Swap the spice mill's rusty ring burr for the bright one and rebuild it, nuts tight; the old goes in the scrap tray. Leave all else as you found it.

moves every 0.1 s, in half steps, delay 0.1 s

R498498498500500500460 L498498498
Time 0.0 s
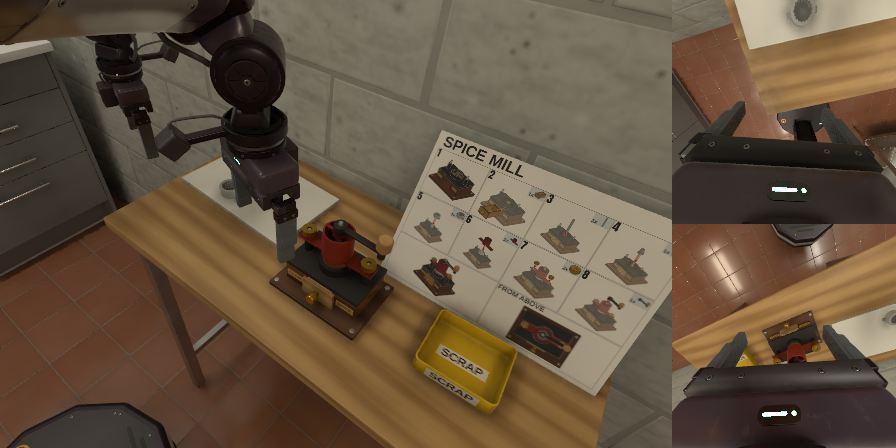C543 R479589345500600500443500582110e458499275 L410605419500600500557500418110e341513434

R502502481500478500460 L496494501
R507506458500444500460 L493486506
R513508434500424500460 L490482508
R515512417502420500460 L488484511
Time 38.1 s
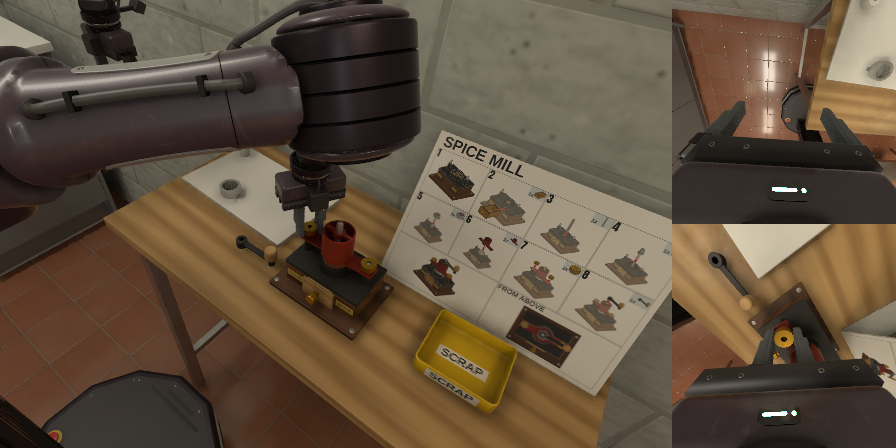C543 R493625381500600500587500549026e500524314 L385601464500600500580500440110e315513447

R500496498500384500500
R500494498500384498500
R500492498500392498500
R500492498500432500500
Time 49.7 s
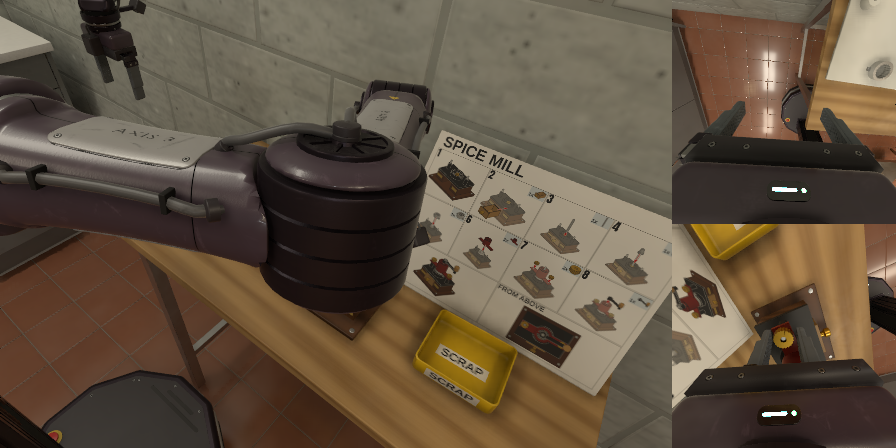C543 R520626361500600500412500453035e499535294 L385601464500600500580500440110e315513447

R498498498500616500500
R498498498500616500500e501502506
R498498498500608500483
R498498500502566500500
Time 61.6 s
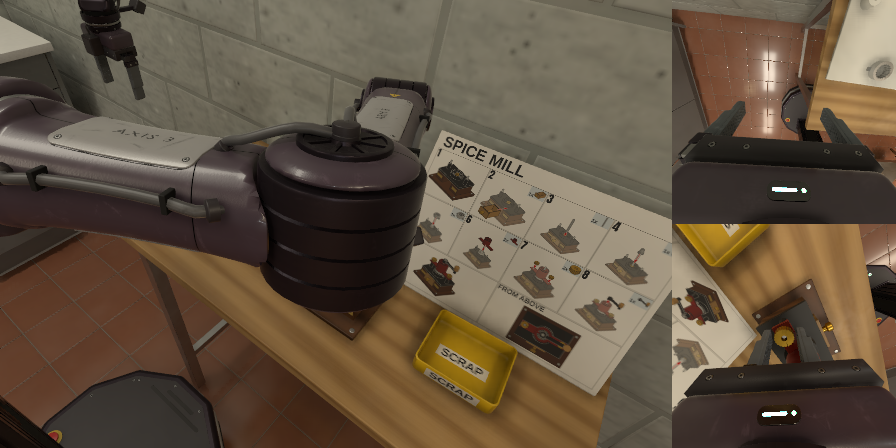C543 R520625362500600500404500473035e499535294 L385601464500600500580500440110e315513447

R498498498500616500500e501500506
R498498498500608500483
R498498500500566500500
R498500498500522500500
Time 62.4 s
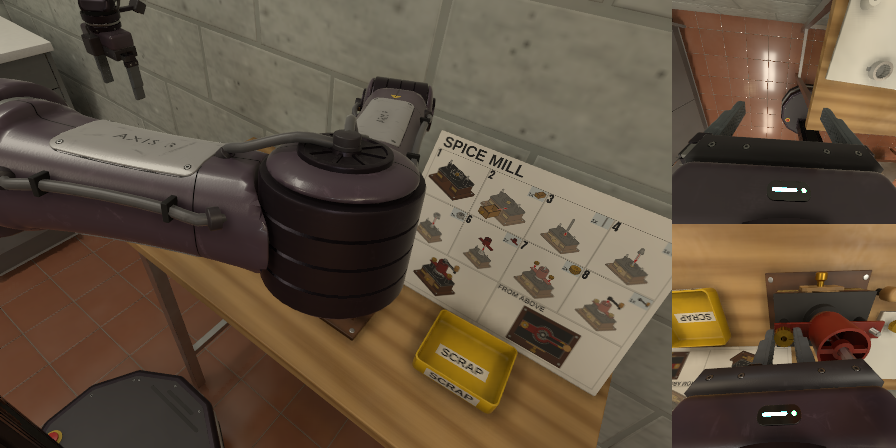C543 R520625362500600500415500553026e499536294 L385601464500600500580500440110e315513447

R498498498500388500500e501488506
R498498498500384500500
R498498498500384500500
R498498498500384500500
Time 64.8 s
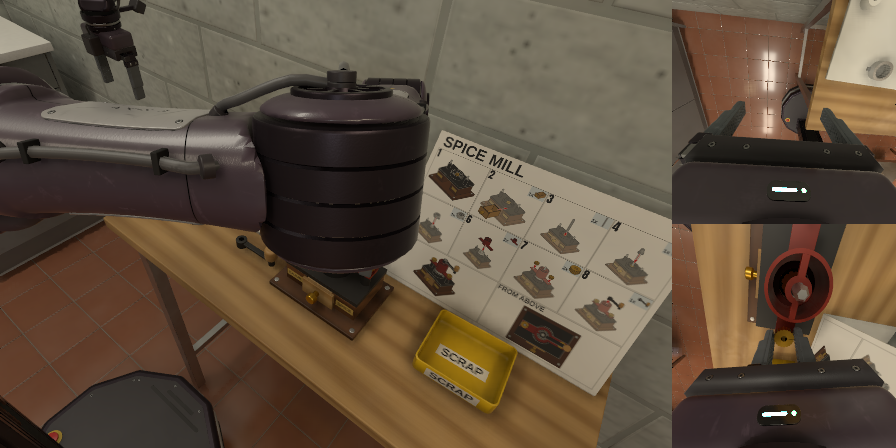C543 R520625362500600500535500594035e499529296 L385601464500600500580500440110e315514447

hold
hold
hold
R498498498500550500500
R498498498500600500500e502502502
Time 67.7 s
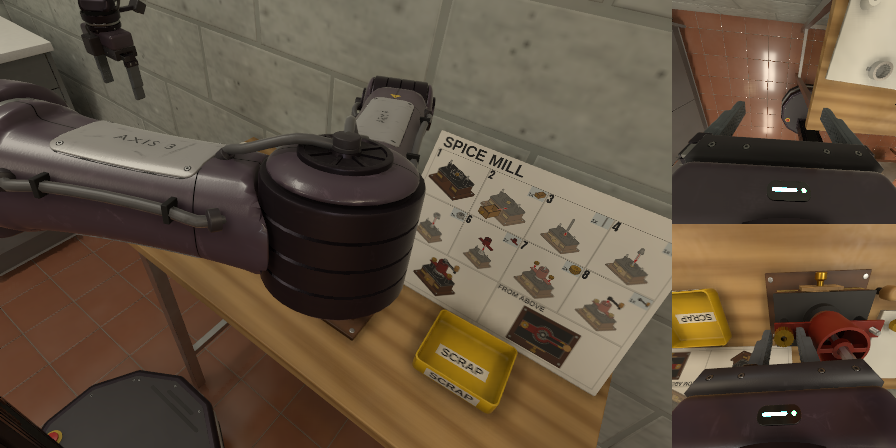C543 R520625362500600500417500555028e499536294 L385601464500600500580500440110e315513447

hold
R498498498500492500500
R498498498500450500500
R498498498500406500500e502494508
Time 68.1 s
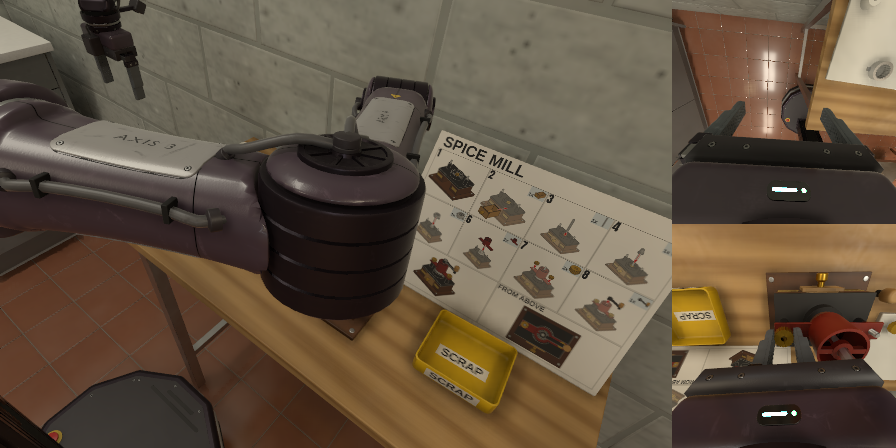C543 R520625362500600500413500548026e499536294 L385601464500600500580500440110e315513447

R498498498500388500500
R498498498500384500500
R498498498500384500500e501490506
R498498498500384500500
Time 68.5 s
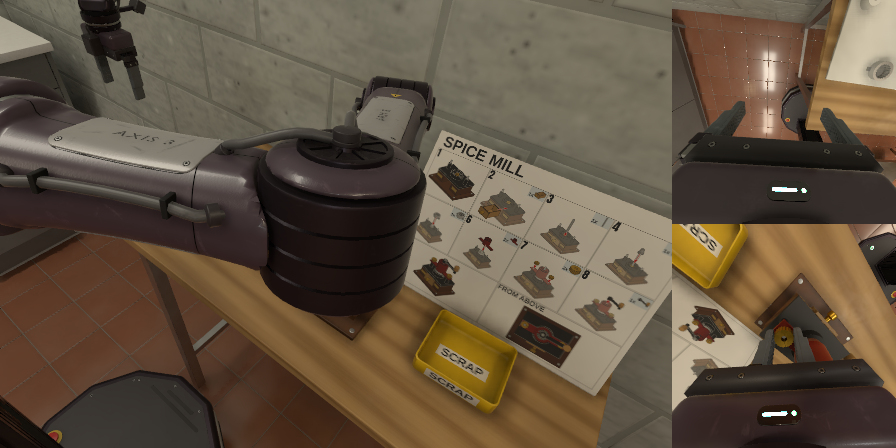C543 R520625362500600500410500456026e499535294 L385601464500600500580500440110e315513447

R498498498500384500500
R498498498500384500500
R498498498500384500500e502490508
R498498498500384500500
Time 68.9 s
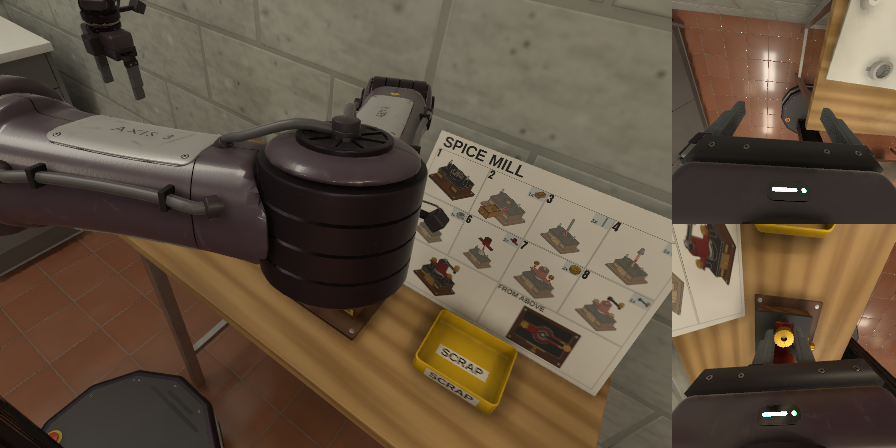C543 R520625362500600500479500402026e499533294 L385601464500600500580500440110e315513447

R498498498500384500500
R498498498500384500500
R498498498500384498500e501492506
R498498498500382500500
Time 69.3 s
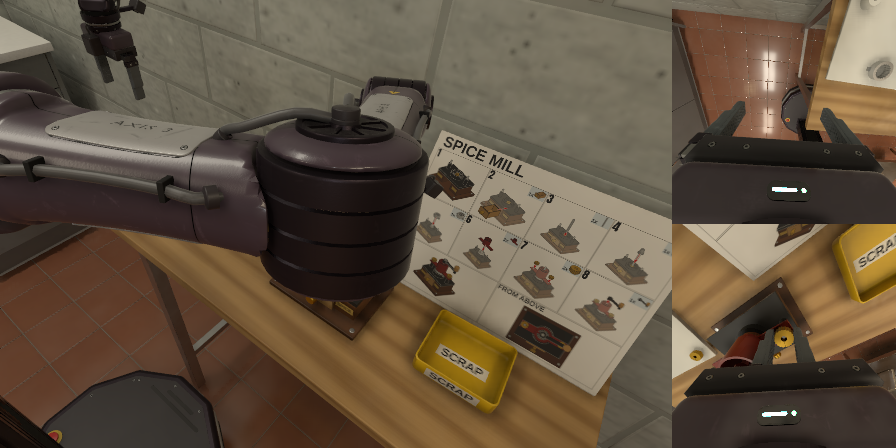C543 R520625362500600500554500416026e499533294 L385601464500600500580500440110e315513447

R498498498500382500500
R498498498500384498500e501492506
R498498498500384500500
R498498498500384500500
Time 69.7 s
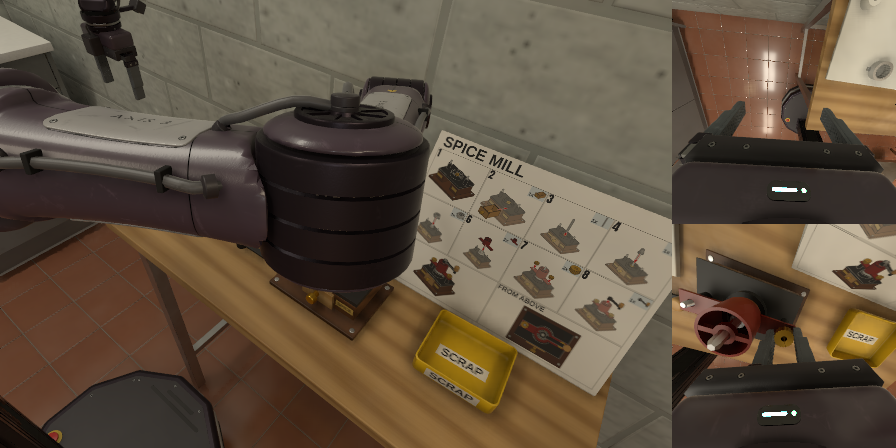C543 R520625362500600500599500490026e499531295 L385601464500600500580500440110e315513447

R498496498500384498500e500486510
R498494498500384500500
R498492498500384500500
R498492498502392500500
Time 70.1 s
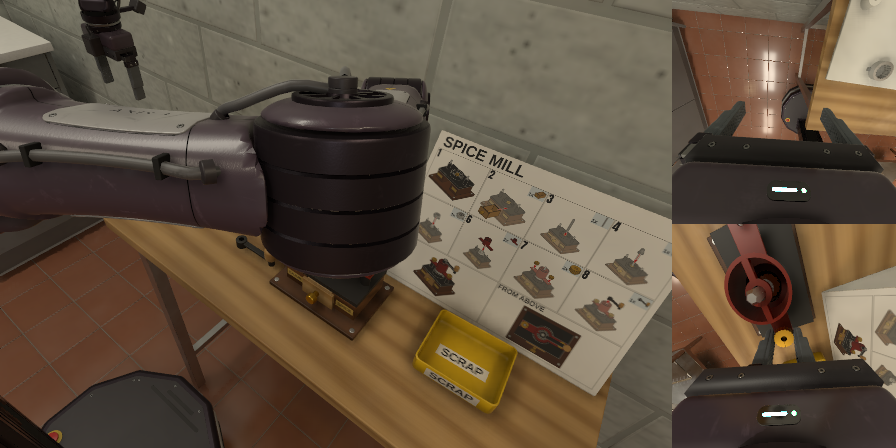C543 R520625362500600500570500571026e499529295 L385601464500600500580500440110e315514447

R498490498500432500500
hold
R498498500
R498500500500500500500
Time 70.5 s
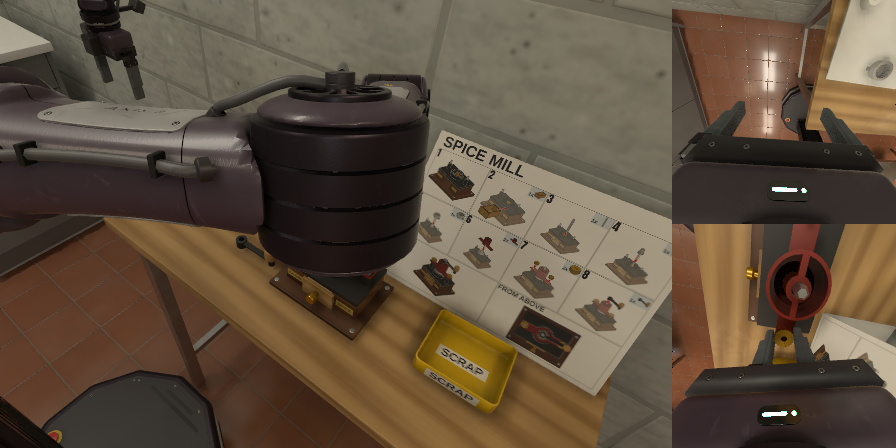C543 R520623362500600500536500593026e499528295 L385601464500600500580500440110e315514447

hold
R498494498502504500500
R496468499500520500500
R493438504500538500500
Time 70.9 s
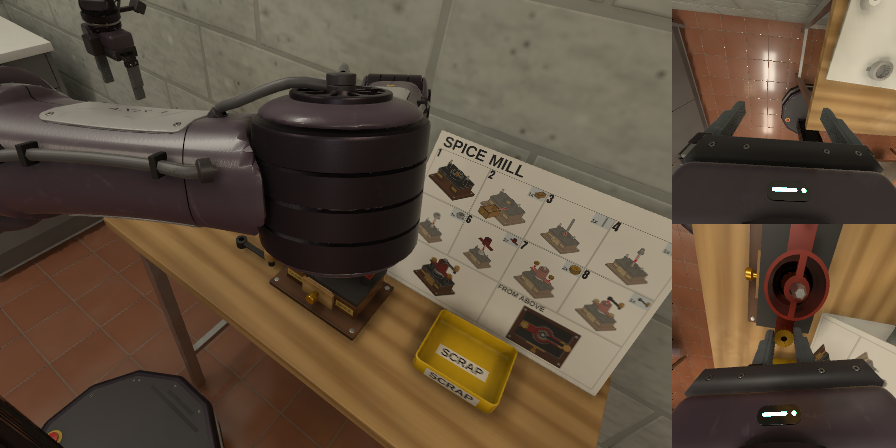C543 R520621362500600500542500591026e499528294 L385601464500600500580500440110e315514447

R484414520500544500500e499470513
R472408541500544500500
R457432566498546500500
R443468588498546500500e504458587
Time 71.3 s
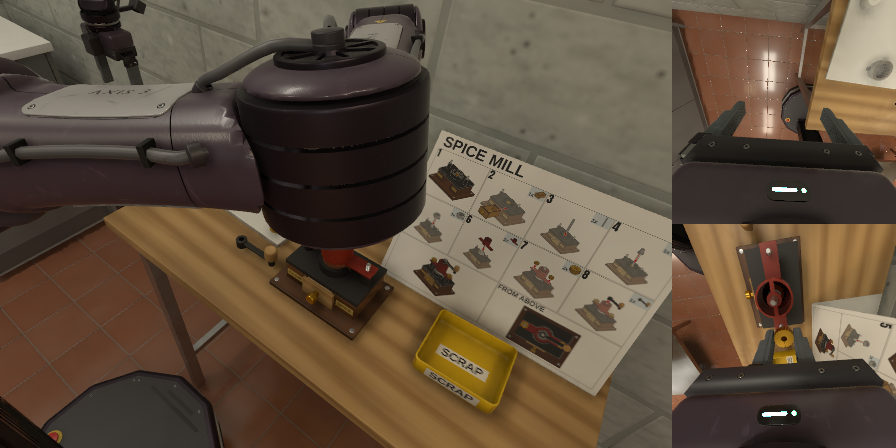C543 R514604371500600501570500571026e499522300 L385601464500600500580500440110e315513447

R438500601500544500500e501464600
R435522606502544500500
R434538602502546500500
R437548597502546500500
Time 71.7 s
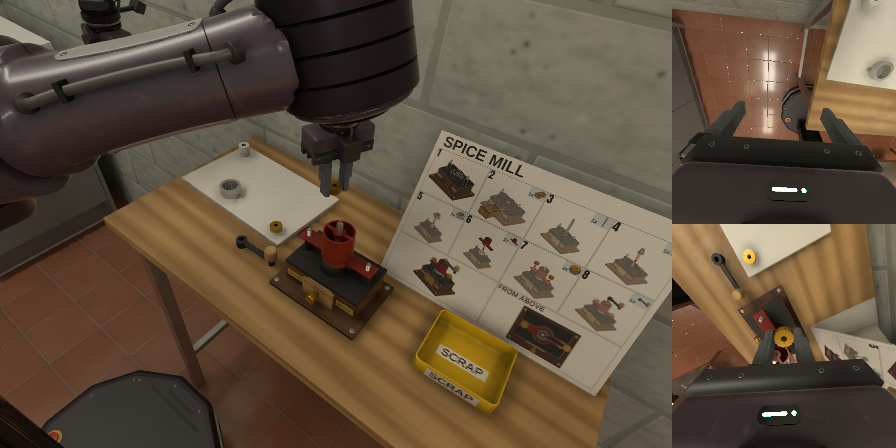C543 R502607391500600500588500547026e499517317 L385601464500600500580500440110e315513447

R441562590502546500500
R448576583502546500500
R458592570502546500500
R467604554502546500500
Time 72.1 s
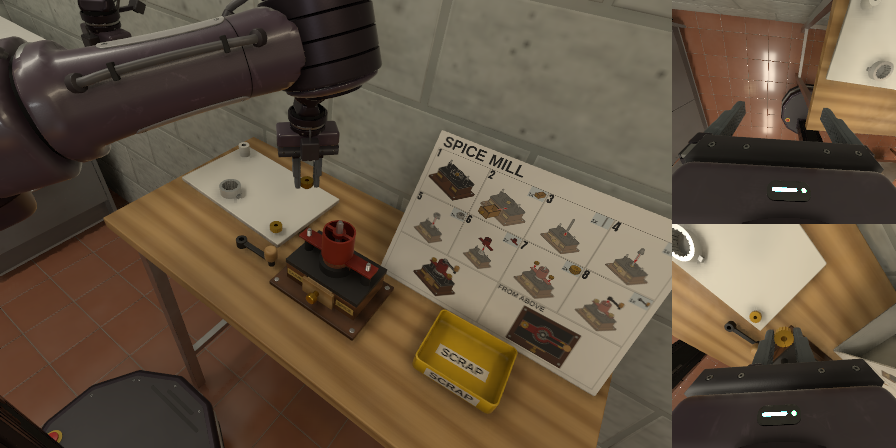C543 R489622411500600499599500513026e495524339 L384601464500600500580500440110e315513447

R478604533502546500500
R491594516502546500500
R498568502502546500500
R501542496502542500516
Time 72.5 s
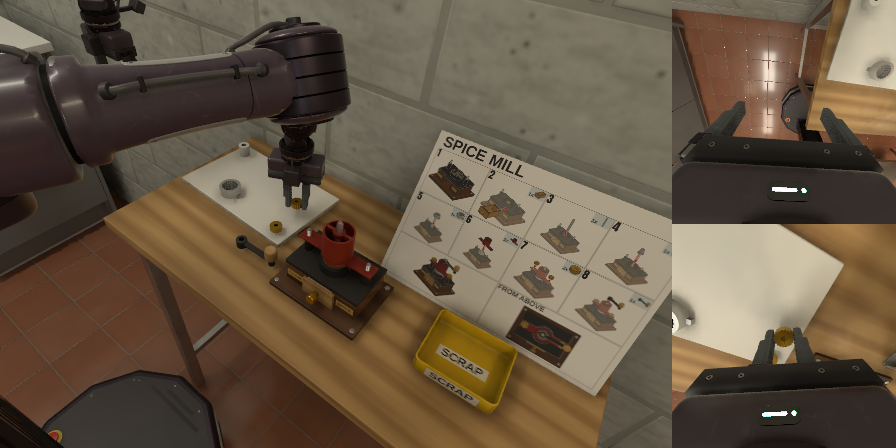C543 R485645418500600499596500473026e490541352 L384601464500600500580500440110e314513447

R503518495502526500500
hold
hold
R500500498
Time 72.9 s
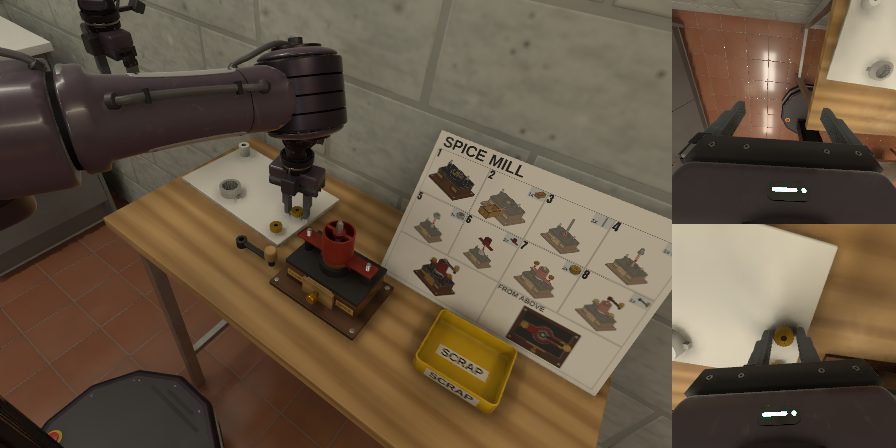C543 R485647418500600500593500462042e490543352 L384601464500600500580500440110e314513447

hold
hold
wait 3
R501498494
hold
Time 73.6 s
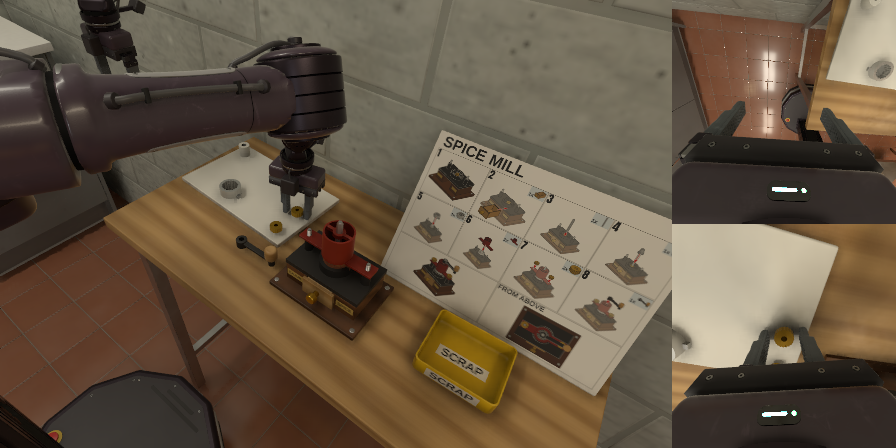C543 R485647418500600500593500463042e491544352 L384601464500600500580500440110e314513447

hold
hold
R501470494500502500500
R505438487500504500533
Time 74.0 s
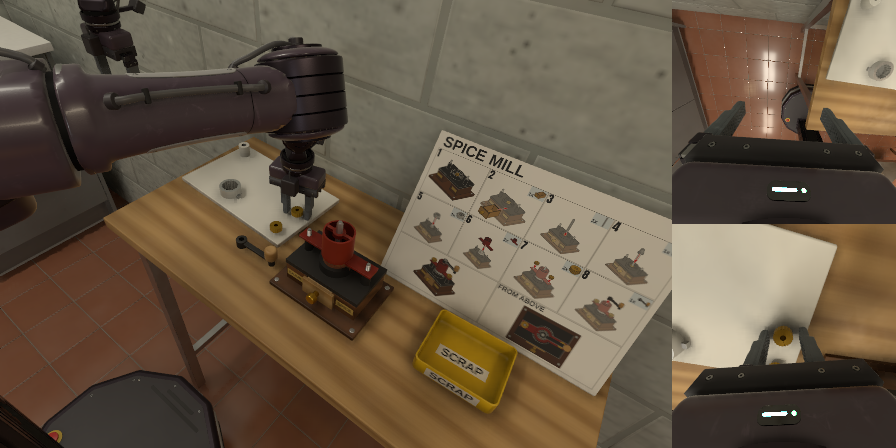C543 R485647417500600500593500463042e491543351 L384601464500600500580500440110e314513447

R515414464500506500500
R524404440500508500500
R534404421500510500500e527434423
R539410412500512500500e517424419
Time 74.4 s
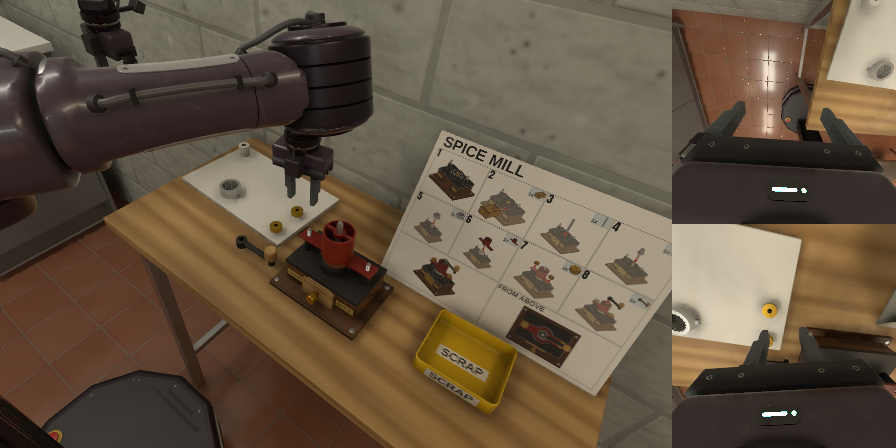C543 R489628409500600501591500458046e496535341 L384601464500600500580500440110e314513447

R538414410498512500500e511438416
R538418408498510500500e504448411
R541428403498510500500e500464406
R542442401498510502500e499488406
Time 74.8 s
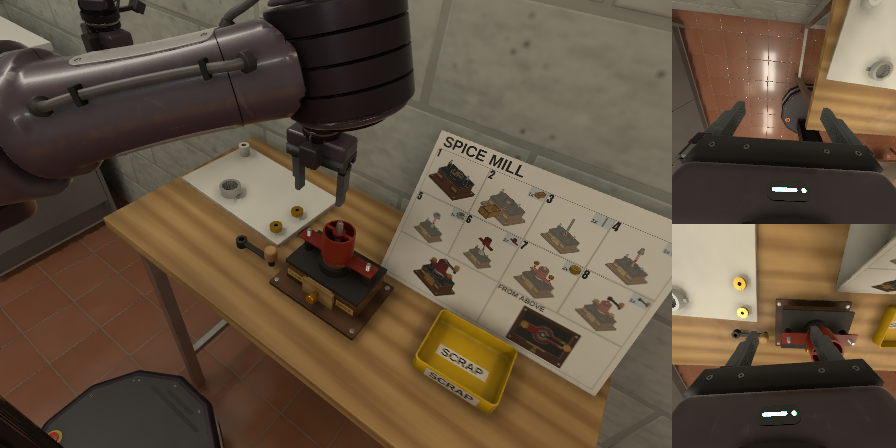C543 R500607386501600501586500449075e499519314 L384601464500600500580500440110e315513447

R537476414498510502500e498506425
R527510433498510500500
R518538459498510500500
R508550480500510500500
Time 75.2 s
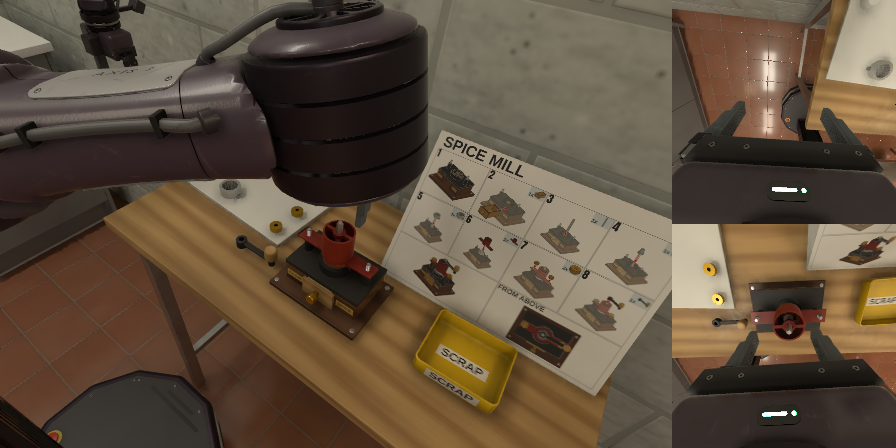C543 R506606372500600501583500444075e499521301 L385601464500600500580500440110e315513447

R501534494
hold
hold
hold
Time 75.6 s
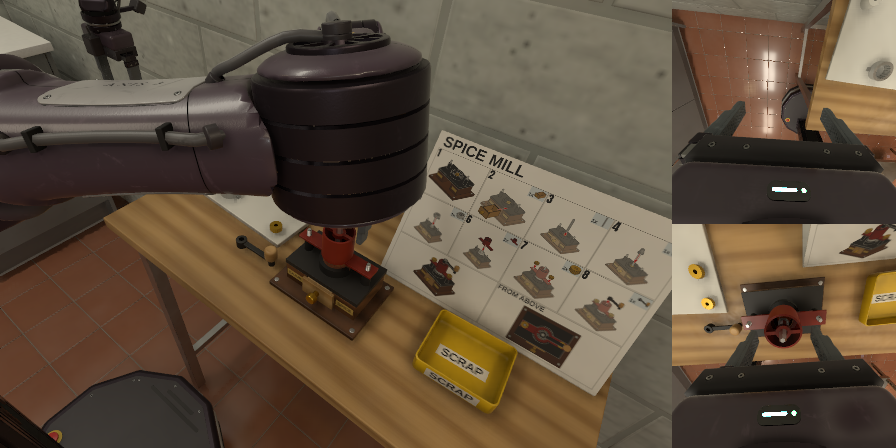C543 R507613371500600501581501441075e499524300 L385601464500600500580500440110e315513447

hold
hold
hold
R498498500
hold
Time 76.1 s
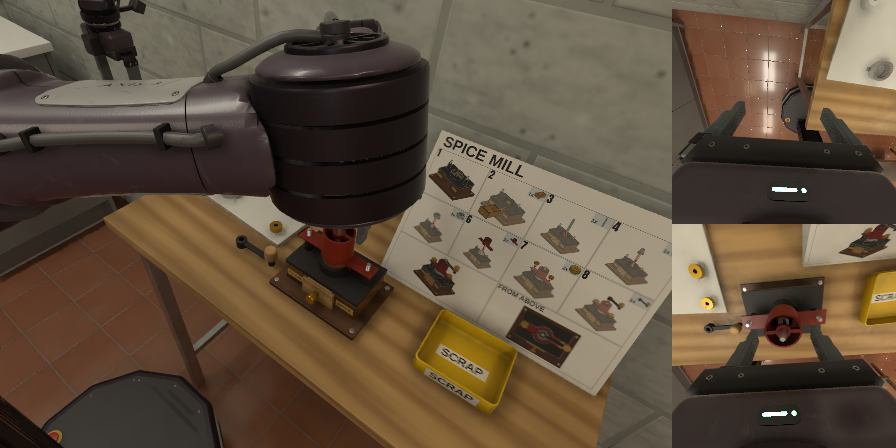C543 R507612371500600501581500441075e499524300 L385601464500600500580500440110e315513447

hold
hold
R498520498
R498542498
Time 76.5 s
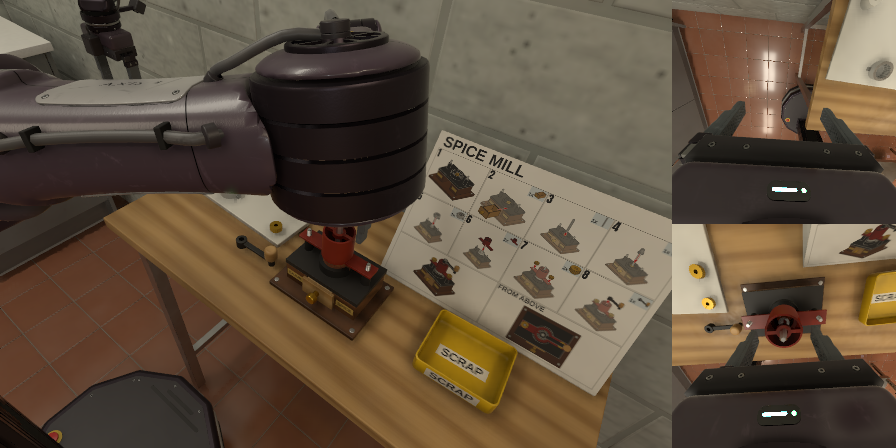C543 R507613372500600501581501441075e499524300 L385601464500600500580500440110e315513447

R498550498
R500544498500502500460
R500526498500502500460
R498506498500500500460
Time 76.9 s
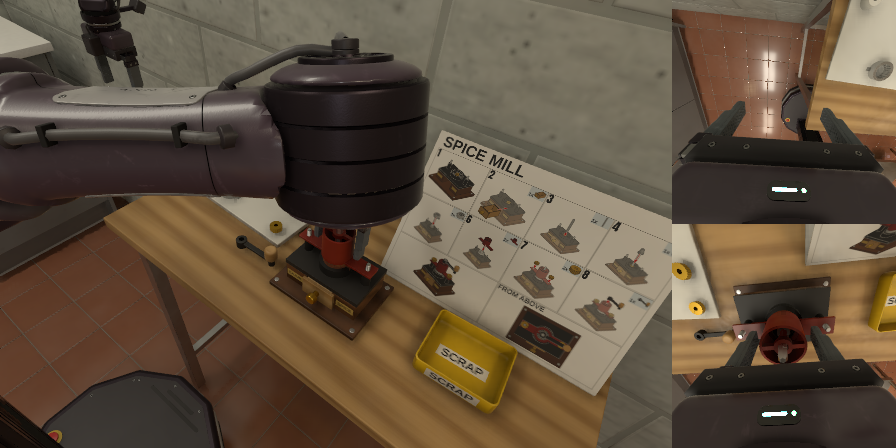C543 R507623371500600500580500440075e500527302 L385601464500600500580500440110e315513447

hold
hold
R498498498500500500460
R498500498500500500460
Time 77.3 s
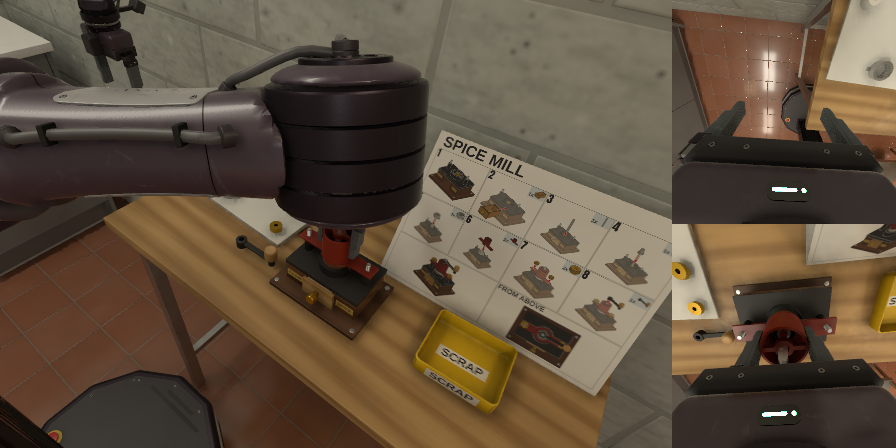C543 R507623371500600500580500440058e500527302 L384601464500600500580500440110e315513447

R498498498500500500490
R498498498500500500490
R498498498500500500490
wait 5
R498470500
R498440500e495474497
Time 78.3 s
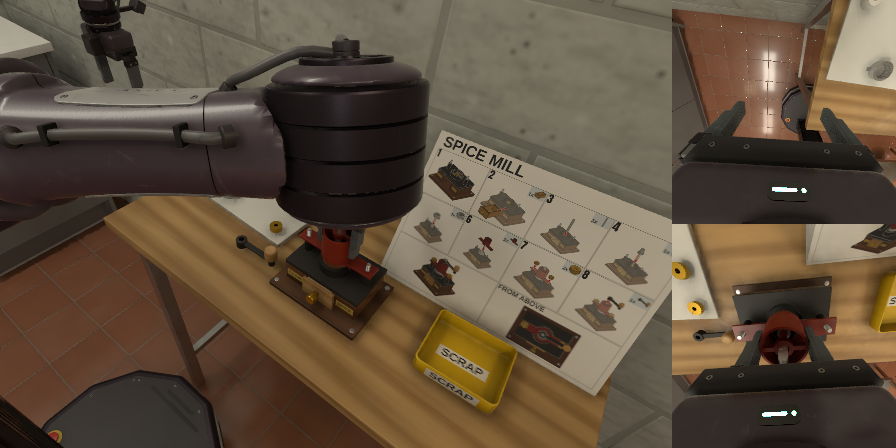C543 R507623371500600500580500440057e500527302 L385601464500600500580500440110e315513447

R498410498
R496396501500496498500
R486418513500478500500
R476456532500458500500e496462538
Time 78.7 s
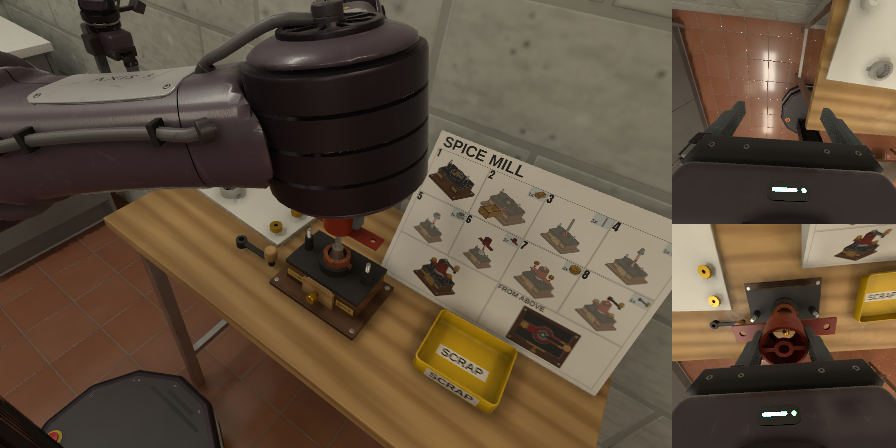C543 R505602373500600501584500446057e499520300 L384601464500600500580500440110e315513447

R464498561500448500500e497458570
R449526587500444500500
R442544592500444500500
R442552592500446500500
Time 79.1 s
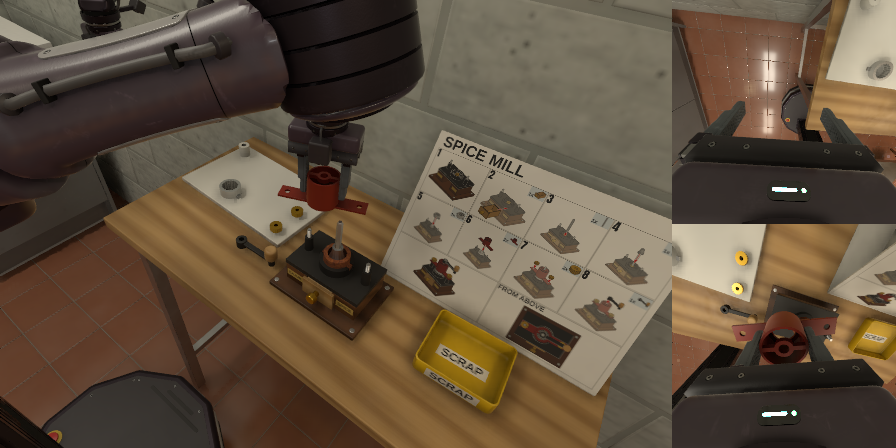C543 R497605387500600500598500480057e498514313 L385601464500600500580500440110e315513447

R441556590502446500500
R441556588502446500500
R443558588502446500500
R445562587502446500500
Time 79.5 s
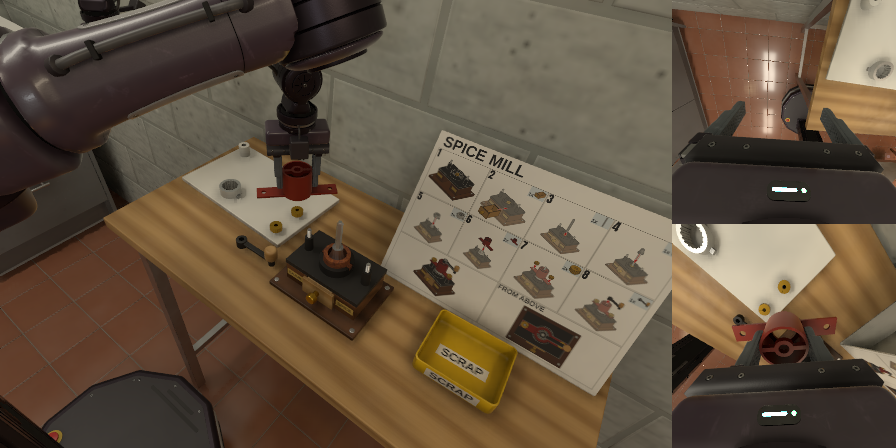C543 R483619410500600499596500527057e492518343 L384601464500600500580500440110e315513447

R448566583502446500500
R451570578502444500500
R462570561502444500500
R474566542502450500500e462554553
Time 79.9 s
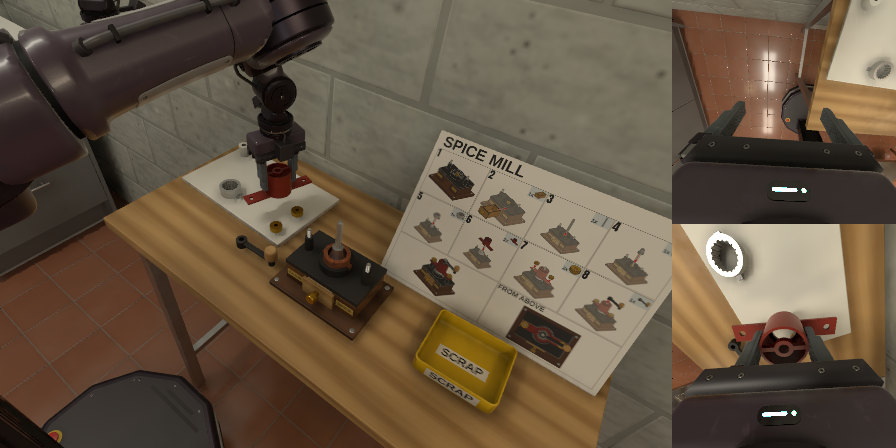C543 R473633426500600499579500561057e484524359 L384601464500600500580500440110e315513447

R488550519502466500500e483556526
R498536502502484500518
R503516495
R501504496
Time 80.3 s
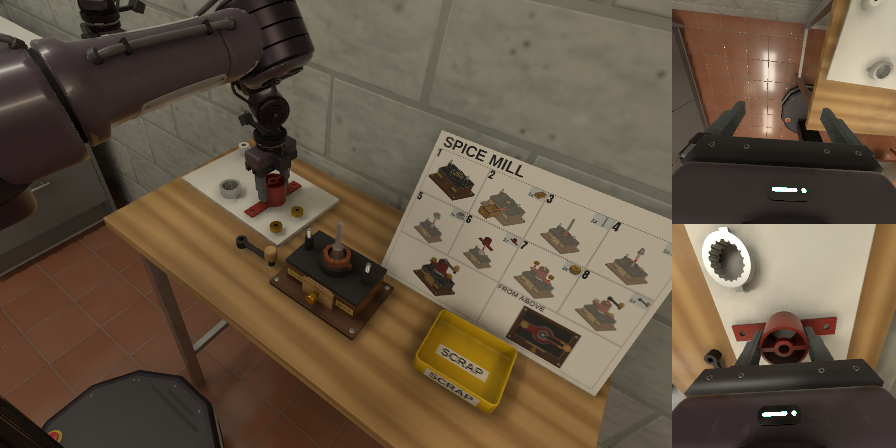C543 R471644430500600500564500577058e479534366 L384601464500600500580500440110e314513447

hold
hold
hold
hold
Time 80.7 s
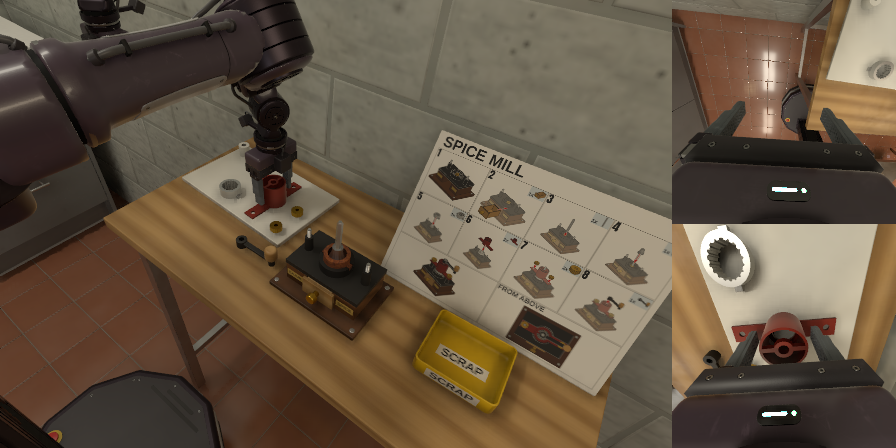C543 R471644430500600500564500577075e479535366 L384601464500600500580500440110e314513447

hold
hold
hold
R501498494
hold
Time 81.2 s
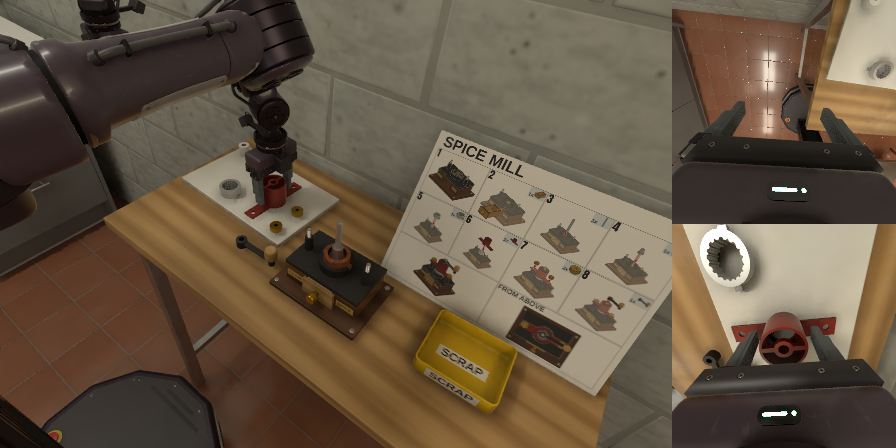C543 R471644430500600500564500576075e479534366 L384601464500600500580500440110e314513447

hold
hold
R501472496
R501442496
R504422489500498500500
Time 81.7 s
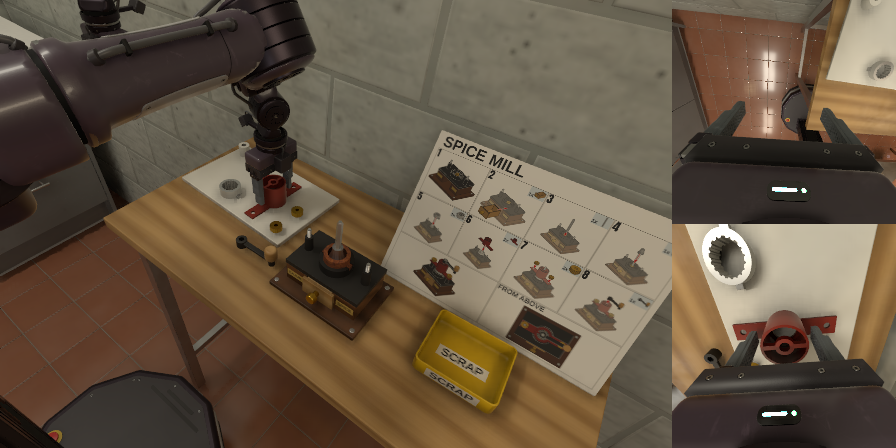C543 R471642430500600500564500576075e480533365 L384601464500600500580500440110e314513447

R511418475500498500491
R530428447
R547444421498498500500
R556462406
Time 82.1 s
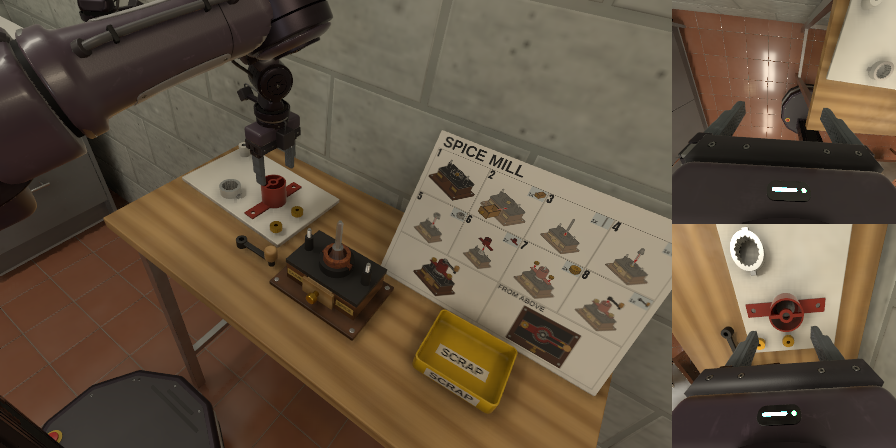C543 R474625424501600501564499577075e485522357 L384601464500600500580500440110e314513447

R560476399500498502500
R560488397
R560494395498498500500e534510401
R560496397498496500500e526518402
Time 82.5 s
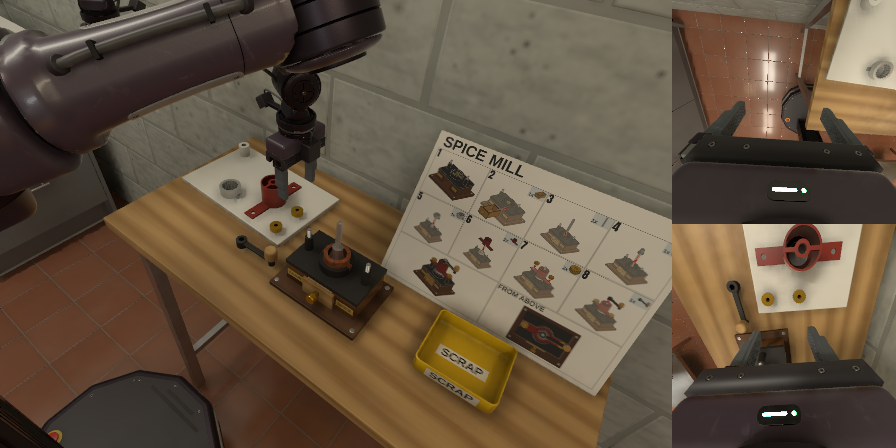C543 R487619403500600501563499578066e495517335 L385601464500600500580500440110e314513447

R560502397e517514404
R557510402e508514414
R551520412500498498500e505524425
R536530437e504534450
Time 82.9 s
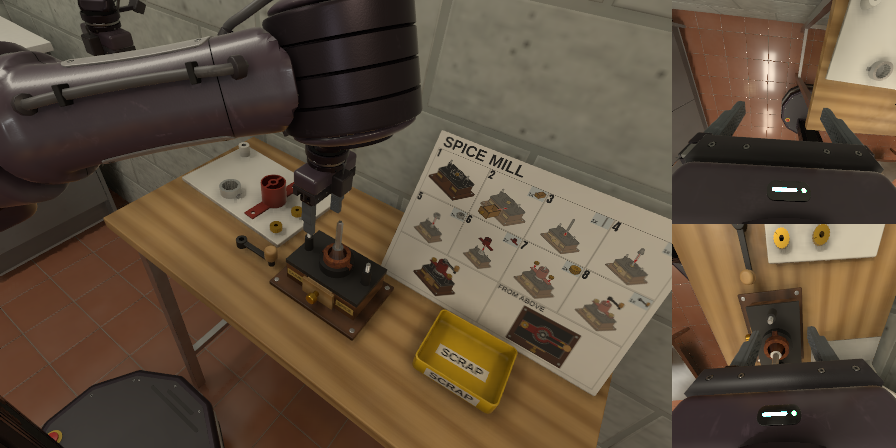C543 R501620381500600501561500579066e500521312 L385601464500600500580500440110e314513447

R520536461498498500500
R510522481
hold
hold
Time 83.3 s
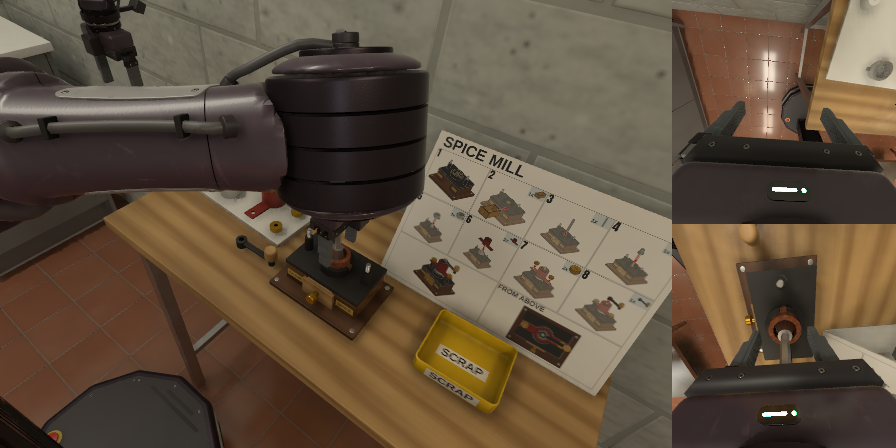C543 R507626371500600500560500580066e500526304 L385601464500600500580500440110e315513447

R496498499
hold
hold
R498500500
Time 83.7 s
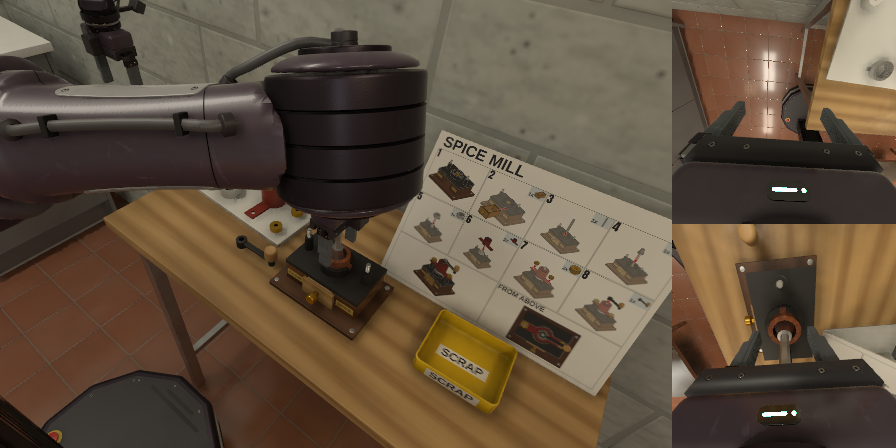C543 R507626371500600500560500580066e500526304 L384601464500600500580500440110e315513447

R496500501
R496498501
hold
hold
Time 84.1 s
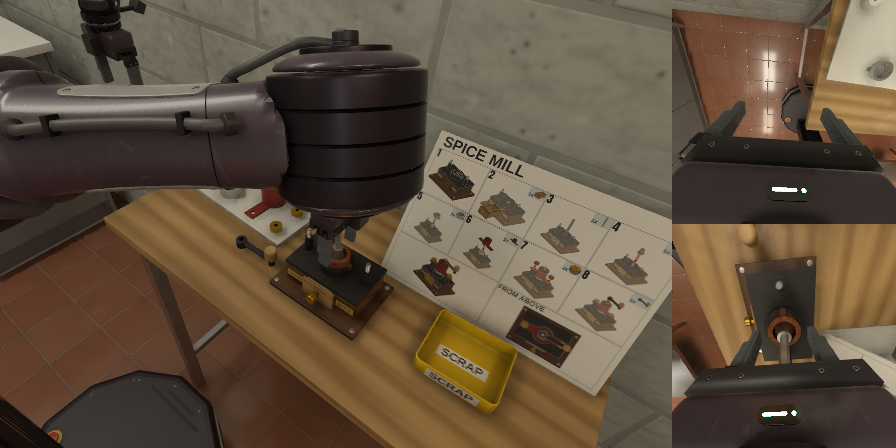C543 R507626371500600500560500580066e500526304 L385601464500600500580500440110e315513447

R500510498
R500518498500500500460
R498514498500500500460e503510503
R498502498502500500460e501510504
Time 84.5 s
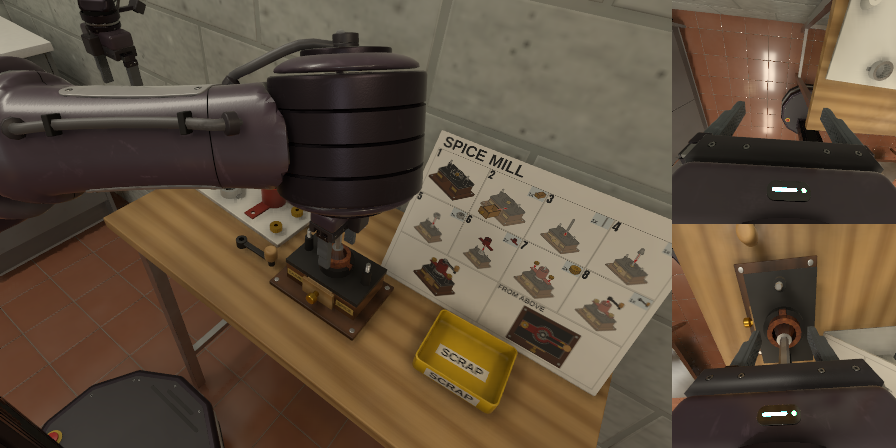C543 R507629371500600500560500580066e501528305 L385601464500600500580500440110e315513447

Re500502502
R498498498500500498460
R498500498500500500460
R498500498500500500490
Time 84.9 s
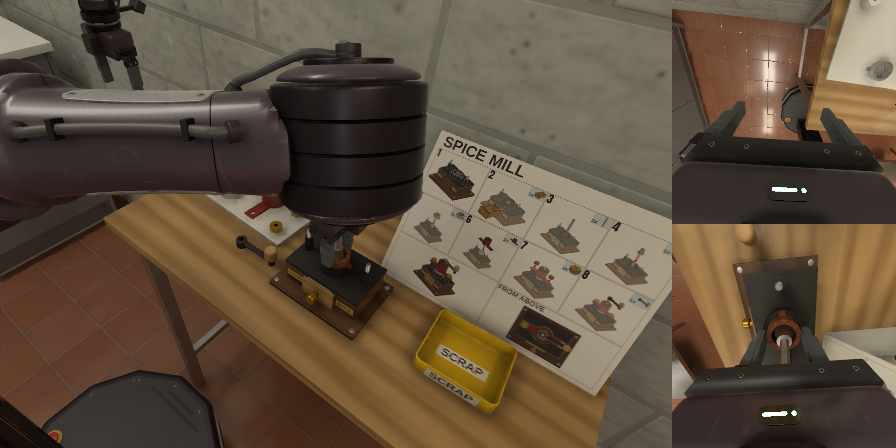C543 R507629371500600500560500580049e501528304 L385601464500600500580500440110e315513447

R498498498500500500490
R498498498500500500490
hold
hold
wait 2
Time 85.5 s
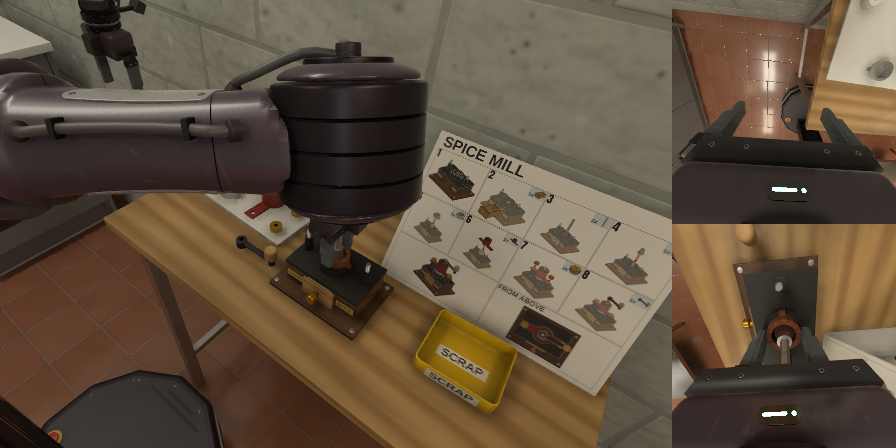C543 R506629371500600500560500580049e501528304 L385601464500600500580500440110e315513447

R500472498
R500440498
R498410498
R496392499500504500500
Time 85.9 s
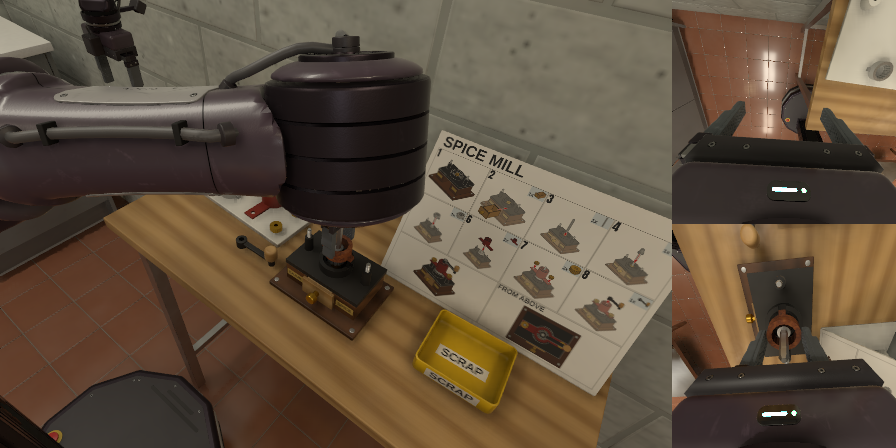C543 R507620371500600500560500580049e500526302 L385601464500600500580500440110e315513447

R501398496500524500500
R512418489498546500500e494476491
R537456472498574500500e494482489
R558492457500598500500e495500477
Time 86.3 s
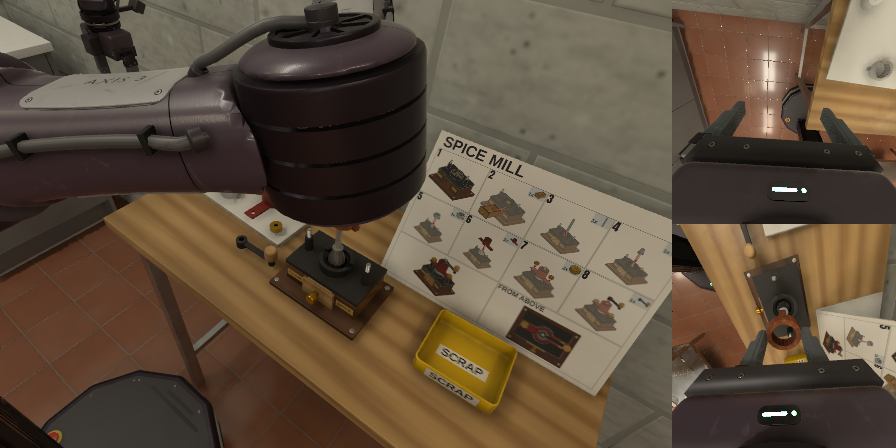C543 R509601370500600500578500562049e498521298 L384601464500600500580500440110e315513447

R572518446500606500500e497514476
R577532441500606500500e497518478
R577538441500606498500
R576542443500606498500
